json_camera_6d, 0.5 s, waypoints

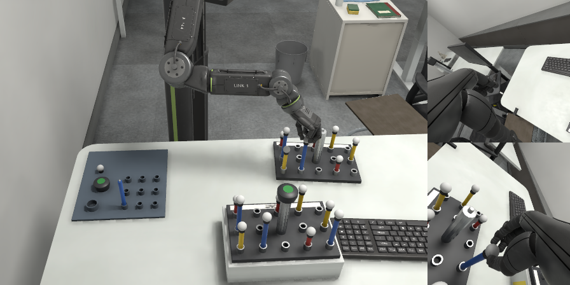R 281 -14 1272, 1 78 63, 93 22 -29, 13, tips 12 26 104, 20 53 105, 4 51 104, -8 36 47, -18 35 43. L 462 -475 1101, -1 76 65, -89 -30 34, 81, tips 13 10 103, 18 -89 104, 3 -90 105, -11 -90 102, -24 -88 86. Base. Camera 957, 1 -76 -64
{"right": {"position": [0.281, -0.014, 1.272], "rotation": [0.366, -0.587, 0.722, 0.931, 0.222, -0.291], "gripper": 0.013, "thumb": [0.012, 0.026, 0.104], "index": [0.020, 0.053, 0.105], "middle": [0.004, 0.051, 0.104], "ring": [-0.008, 0.036, 0.047], "little": [-0.018, 0.035, 0.043]}, "left": {"position": [0.462, -0.475, 1.101], "rotation": [-0.456, 0.573, -0.680, -0.890, -0.300, 0.344], "gripper": 0.081, "thumb": [0.013, 0.010, 0.103], "index": [0.018, -0.089, 0.104], "middle": [0.003, -0.090, 0.105], "ring": [-0.011, -0.090, 0.102], "little": [-0.024, -0.088, 0.086]}, "base": [0.000, 0.000, 0.000]}

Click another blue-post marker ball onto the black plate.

{"right": {"position": [0.280, -0.003, 1.275], "rotation": [0.366, -0.616, 0.698, 0.930, 0.229, -0.286], "gripper": 0.000, "thumb": [0.012, 0.032, 0.102], "index": [0.020, 0.049, 0.104], "middle": [0.004, 0.048, 0.104], "ring": [-0.008, 0.036, 0.046], "little": [-0.018, 0.035, 0.043]}, "left": {"position": [0.462, -0.475, 1.101], "rotation": [-0.457, 0.573, -0.680, -0.890, -0.300, 0.344], "gripper": 0.081, "thumb": [0.013, 0.010, 0.103], "index": [0.018, -0.089, 0.104], "middle": [0.003, -0.090, 0.105], "ring": [-0.011, -0.090, 0.102], "little": [-0.024, -0.088, 0.086]}, "base": [0.000, 0.000, 0.000]}
